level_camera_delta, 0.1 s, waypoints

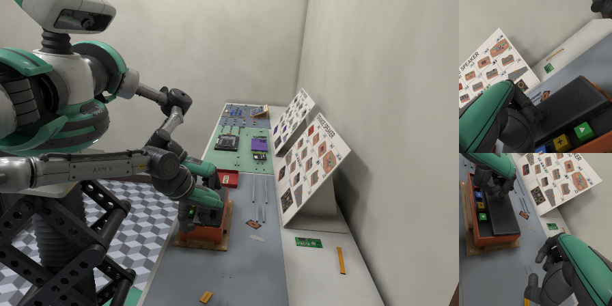R -45 419 579, 0 100 0, 77 0 64, 10, tips 18 29 107, 18 64 108, 6 44 74, -10 41 66, -21 39 60. L -32 463 794, 29 96 -2, -95 29 8, 0, tips 21 -44 81, 17 -48 125, 6 -44 74, -10 -40 66, -22 -39 60. Base. Camera 1347, 2 37 93, 100 -5 0

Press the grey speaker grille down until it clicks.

R499499500500500500499t500501500i500499500m500500500r500500500l500500500 L506480496504500527500t500500500i499499500m500500500r500500500l500500500 B500500500
